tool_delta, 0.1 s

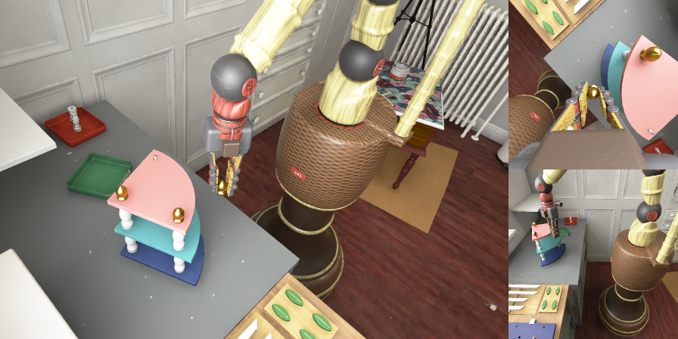R 9 602 551, 0 100 -1, -97 0 -23, 22. Base. Camera 1628, 10 70 71, 99 -14 0

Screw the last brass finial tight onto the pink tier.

R476530463500499462478 B500500500
